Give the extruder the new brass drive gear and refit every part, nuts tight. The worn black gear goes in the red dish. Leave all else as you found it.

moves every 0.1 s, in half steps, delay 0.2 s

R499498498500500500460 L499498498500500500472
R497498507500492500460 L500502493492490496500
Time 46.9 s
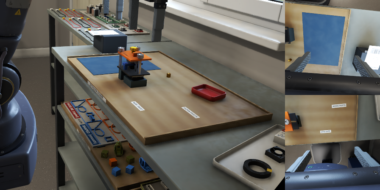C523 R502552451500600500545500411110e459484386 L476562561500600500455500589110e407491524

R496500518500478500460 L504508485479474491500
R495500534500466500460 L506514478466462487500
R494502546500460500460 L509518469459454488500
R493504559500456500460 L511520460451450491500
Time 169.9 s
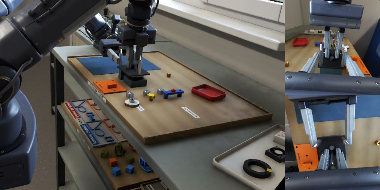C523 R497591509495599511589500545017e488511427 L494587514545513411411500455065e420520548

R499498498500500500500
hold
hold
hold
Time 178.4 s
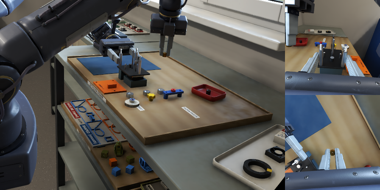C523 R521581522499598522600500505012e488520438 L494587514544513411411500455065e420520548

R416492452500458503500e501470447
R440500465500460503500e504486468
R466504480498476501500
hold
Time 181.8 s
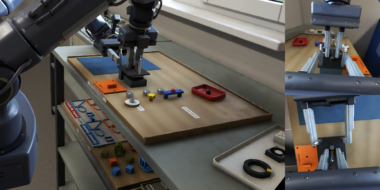C523 R497590509490598519589500546018e490511423 L494587514545513411411500455065e420520548

R499440498
R500430497
R514440485497500500500
R537462463493500497500
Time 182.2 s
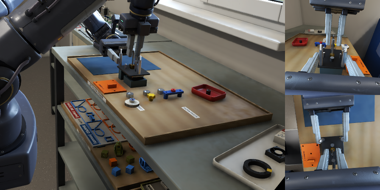C523 R497580509490598519589500546018e488508422 L494587514545513411411500455065e420520548

R562490443489500495540
R576514430491500494540
R582532426491502494540e525516467
R581544424489502495540
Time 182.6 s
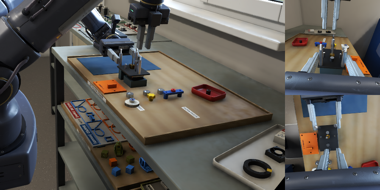C523 R506574500493599514589500546018e488506418 L494587514545513411411500455065e420520548

R571550434489500495540
R561556441488500494537
R546556454488500494500
R526548474491500494500
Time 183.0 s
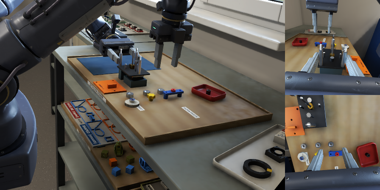C523 R523584486496600507589500545055e493509412 L494587514545513411411500455065e420520548

R511532487494500495500
R503514493495500496500
hold
R500498500500500500500
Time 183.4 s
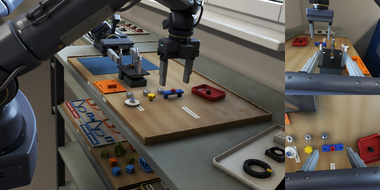C523 R528593480500600500589500545070e495513412 L494587514545513411411500455065e420520548

hold
hold
hold
R497516500
R497530500
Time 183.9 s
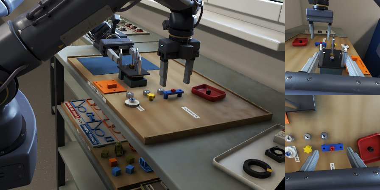C523 R529593480500600500589500545070e495513413 L494587514545513411411500455065e420520548

R499534498
R499528498
R499518498
hold
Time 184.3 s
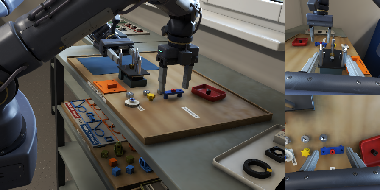C523 R528598481500600500589500545070e496514413 L494587514545513411411500455065e420520548

R500500497
R499500498500500500460
R499500498500500500460
R499498498500500500460
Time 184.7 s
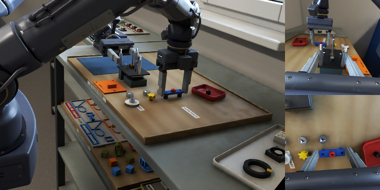C523 R528600481500600500589500545070e497515414 L494587514545513411411500455065e420520548

hold
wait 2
R499500498502500499460
R499500498502500499490
R499500498500500500490
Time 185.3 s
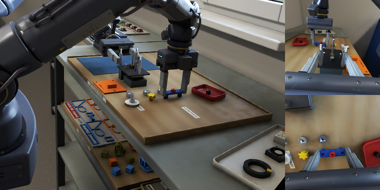C523 R528600481500600500589500545061e497515414 L494587514545513411411500455065e420520548

R499500498500500500490
R499500498500500500500
hold
hold
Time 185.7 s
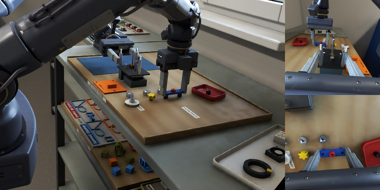C523 R528600481500600500589500545061e497515414 L494587514545513411411500455065e420520548

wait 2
R499484498
R497464500
R492444503
R487432509
R474420522
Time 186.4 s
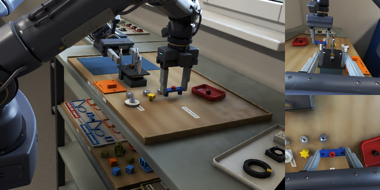C523 R528597481500600500589500545061e496514413 L494587514545513411411500455065e420520548

R460414534
R442422549e477482529
R427432563e475488540
R422454566
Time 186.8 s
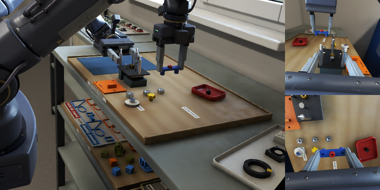C523 R523581485500600500589500545061e491508415 L494587514545513411411500455065e420520548

R422472563
R431490558
R440500551
R459508535
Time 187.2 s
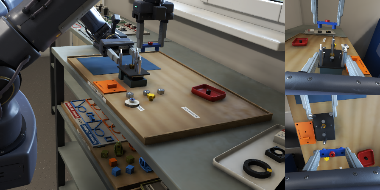C523 R505570501500600500589500545061e484506427 L494587514545513411411500455065e420520548

R471512521
R484508509
hold
hold
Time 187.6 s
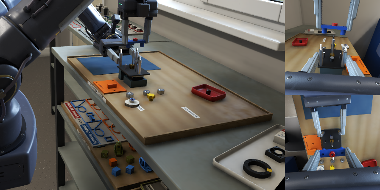C523 R497572508500600500589500545061e482507431 L494587514545513411411500455065e420520548

hold
R500510497
R502520499
R502524499
R500520497
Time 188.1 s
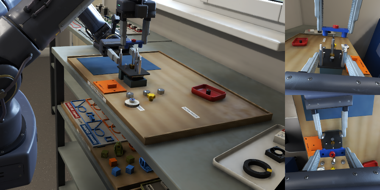C523 R497573508500600500589500545061e482507431 L494587514545513411411500455065e420520548

R499514496
R500510497
R500510497
R499514498
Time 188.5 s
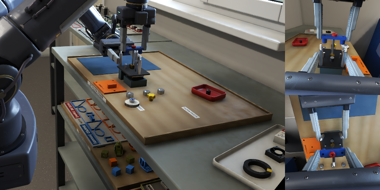C523 R497578508500600500589500545061e483509432 L494587514545513411411500455065e420520548

R499516498
R499520498
R498520497
R499518498
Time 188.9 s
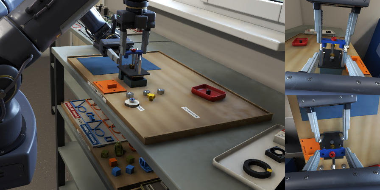C523 R497581508500600500589500545061e483509432 L494587514545513411411500455065e420520548

R500514497
R500512497
R499510498
R499514498
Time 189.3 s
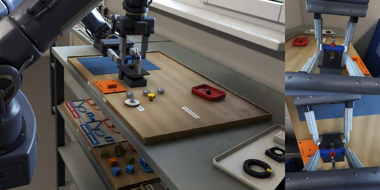C523 R497585508500600500589500545061e484510432 L494587514545513411411500455065e420520548

R499516498
R500514497
R500510497
R499506498
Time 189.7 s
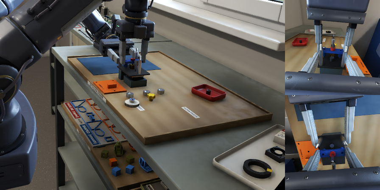C523 R497588508500600500589500545061e485511433 L494587514545513411411500455065e420520548

R499504498
hold
hold
R499500498500498500510
R499500498500498500509
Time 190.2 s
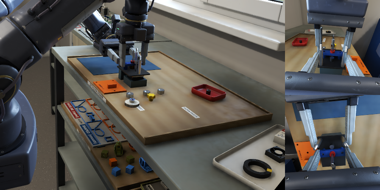C523 R497590508500600500589500545061e485512433 L494587514545513411411500455065e420520548

hold
hold
hold
hold
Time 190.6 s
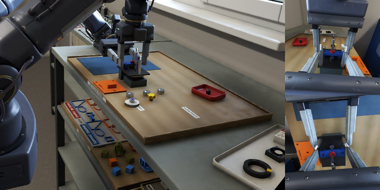C523 R497590508500600500589500546070e485512433 L494587514545513411411500455065e420520548

R499494496
R499484496
R499472498
R499460498
R499448498
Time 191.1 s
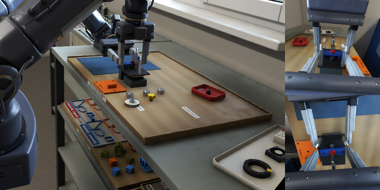C523 R497587508500600500589500546070e484511433 L494587514545513411411500455065e420520548

R499440498
R499444478e498482477
R501458440
R504482403500502500478
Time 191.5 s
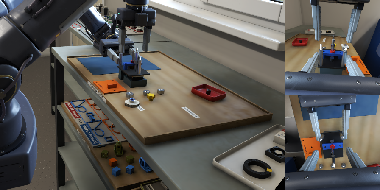C523 R497576507500600500589500546070e483507430 L494587514545513411411500455065e420520548

R503506382
R502528377500500500500
R503540382
R503554392
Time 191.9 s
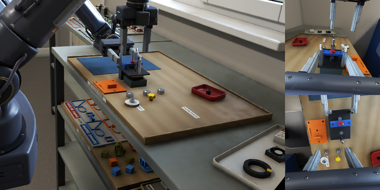C523 R498576484500600500589500545048e483498409 L494587514544513411411500455065e420520548

R501568403
R500568431
R499560461
R500542483
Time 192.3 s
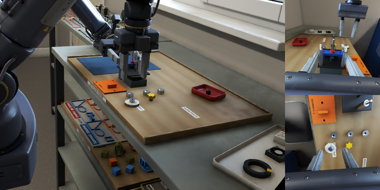C523 R498589465500600500589500546048e481496396 L494587514544513411411500455065e420520548

R499518496
hold
hold
hold
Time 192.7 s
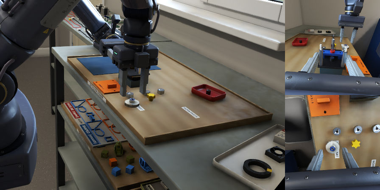C523 R499595463500600500589500546048e483497396 L494587514544513411411500455065e420520548

hold
hold
R500498500
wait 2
R499500498
hold
R499502498
R499516498
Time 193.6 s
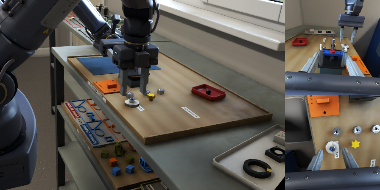C523 R499595463500600500589500546048e483497397 L494587514544513411411500455065e420520548

R499532498
R498538497
R499532498
R499518498
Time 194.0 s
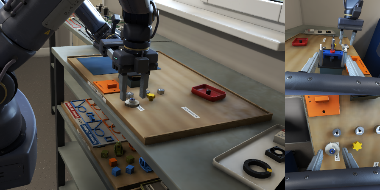C523 R499600463500600500589500545048e484498398 L494587514544513411411500455065e420520548

R499508498
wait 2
R499500498500500500460
R499500498500500500460
R499500498500500500460
hold
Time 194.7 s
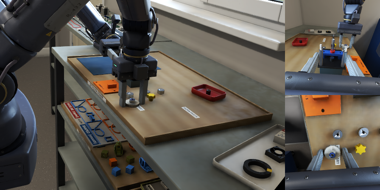C523 R499603463500600500589500546048e486500399 L494587514545513411411500455065e420520548

R499500498500500500460
R499500498500500500490
R499500498500500500490
R499500498500500500490
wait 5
R499484498e501500492
R498464501
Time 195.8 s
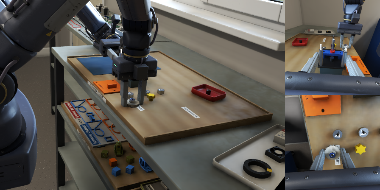C523 R499603463500600500589500546039e486500399 L494587514545513411411500455065e420520548

R499444508
R498430518
R498418538
R496414560
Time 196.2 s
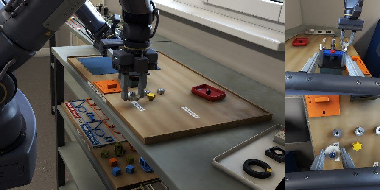C523 R499597463500600500589500545039e484498397 L494587514544513411411500455065e420520548

R495420585
R495436602
R495458610
R495474610
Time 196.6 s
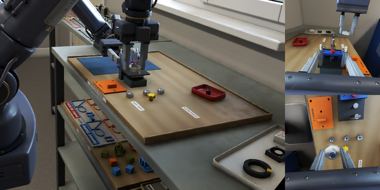C523 R498578479500600500589500546039e482498407 L494587514545513411411500455065e420520548

R496490597
R497500581
R498508558
R498512538
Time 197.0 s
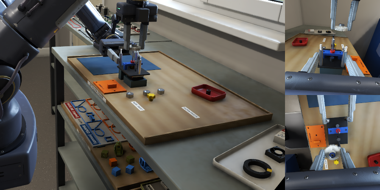C523 R497573499500600499589501545039e483503423 L494587514545513411411500455065e420520548

R498506518
R499502506
hold
hold
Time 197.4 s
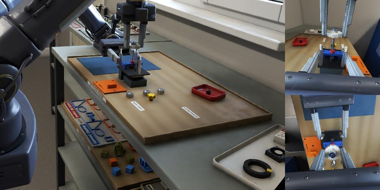C523 R497575509500600500589500546039e482508432 L494587514545513411411500455065e420520548

hold
hold
R499498496
hold
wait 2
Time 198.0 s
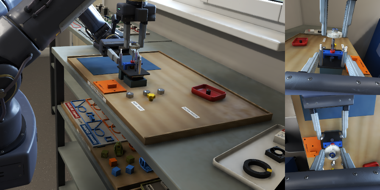C523 R497575508500600500589500546039e482508432 L494587514545513411411500455065e420520548

R500504497
R500510497
R500512497
R499510498
R499510498
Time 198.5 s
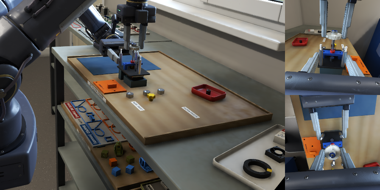C523 R497577508500600500589500546039e482508432 L494587514545513411411500455065e420520548

R499512498
R500512497
R500510497
R499510498
